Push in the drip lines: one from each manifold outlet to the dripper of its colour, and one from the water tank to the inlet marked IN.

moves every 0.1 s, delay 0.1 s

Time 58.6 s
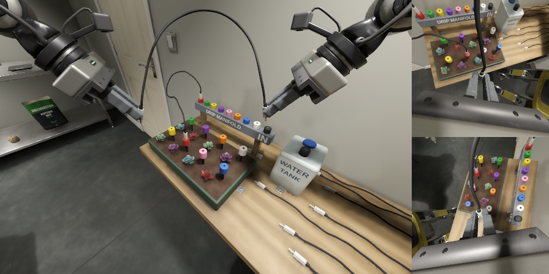C540 R533544331447582523537499593012e615514275 L464545327555582518532500405012e382511269 E500540

R478510554504515505500 L510515538504492494500
R478509555505515506500 L510515538504493494500
R478510555505515506500 L510515539504492493500e511503517
R479510555505515506500 L510515539503492493500
R479510553505515506500 L510515538503492494500
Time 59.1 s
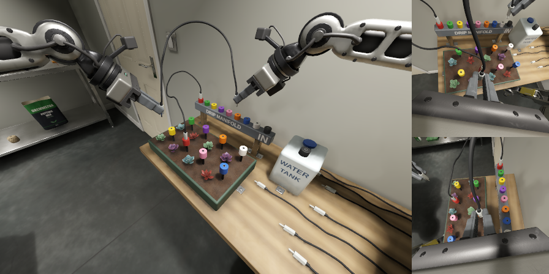C540 R522548357448575541559497581012e605513287 L469552346560575530544501410012e387513276 E500540

R480511552504514506500 L510517537503493495500
R481514549504513505500 L509519535503494495500
R482517546503511504500e465507521 L508521532503494495500
R484518539503509503500 L507522527502495496500
R487517533503507503500 L506521522502496497500
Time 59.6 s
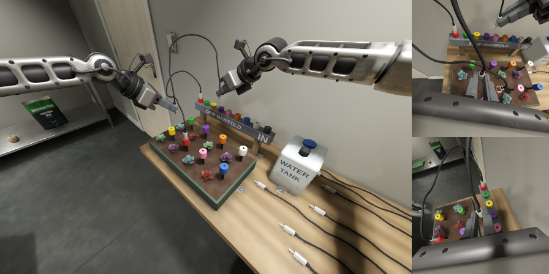C540 R511557386453567558577499563012e584517302 L474563366562566541555500417012e395520288 E500540

R492514523502505502500 L504516516
R495509514501503501500 L502509510501498499500
R498503506 L501503504
L500501501
hold
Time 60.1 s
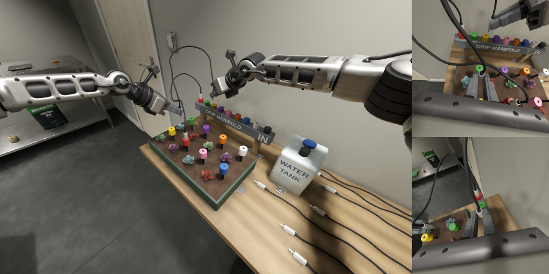C540 R508562395456564562581500558012e577521305 L475569373562564545558500419012e398523291 E500540

R500500500
hold
hold
hold
R498502503 L503501502
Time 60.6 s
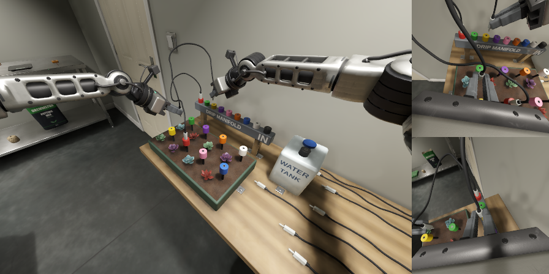C540 R507562395455564562581500558012e577521305 L475569373562564545558500419012e398523291 E500540

R495504507500501500500 L507504505
R492507512 L513508509500501500500
R489509516 L516509511
R489509516 L516509511
R491507513 L514506510
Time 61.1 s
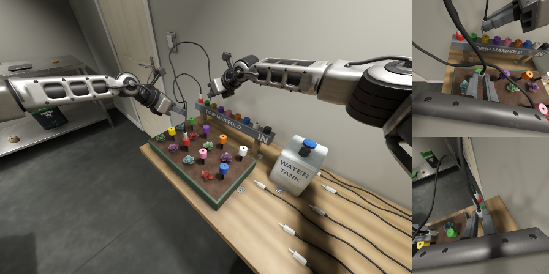C540 R504565400456565562582500558012e568525308 L481572376563564544557500418012e404526296 E500540

R494503509 L510504507
R496502506 L506502504
R498500503 L502500502
R499500501
R500501500 L500501500
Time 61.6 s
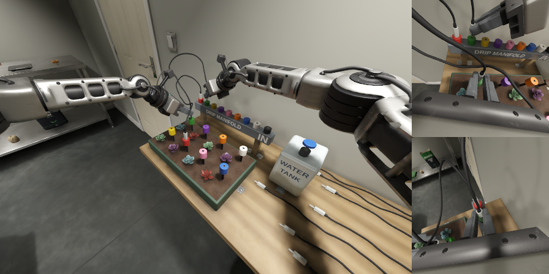C540 R501567404456565562582500558012e563528308 L485574379563564544558500418012e407526298 E500540

R500504500 L500504500
R500508500 L500508500499500501500
R501510500499500500500 L500511500
R500511500 L500511500499500501500
R500513500498500499500 L500512500
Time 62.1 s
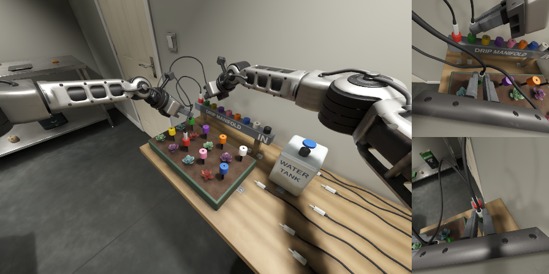C540 R501568404456564563582500558012e563529309 L485576379562565544558500418012e408527299 E500540

L500512500499500502500
hold
hold
R500510500
hold
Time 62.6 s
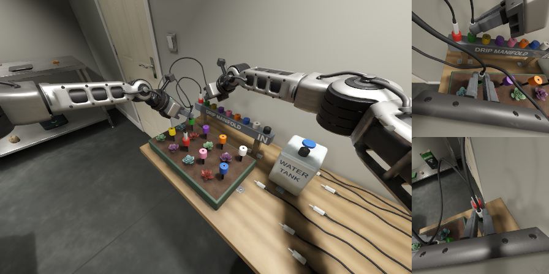C540 R501569405456564563582500557012e563530309 L485577380562564545558501418012e408528299 E500540

R500511500
R500514499497500498500 L499513500497500502500
R500518499 L499517500
R501522499496500497500 L499521499497500503500
R501526499495499497500 L499525499496501504500
R501529498494499496500 L498528499
R502532498493500496500 L498531499495501505500
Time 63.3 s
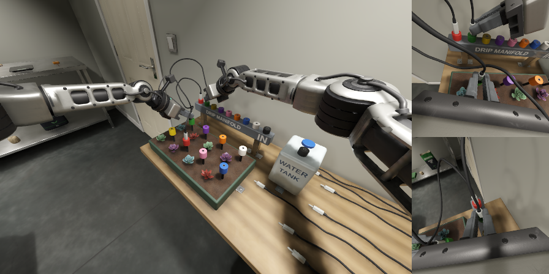C539 R501570406456563564582499557012e563531310 L485578381562564545558502418012e408529300 E500540

R502533498 L498532499
L498531499494500505500
hold
hold
R501525499 L498524499
R501521499494499496500 L498520499495501503500
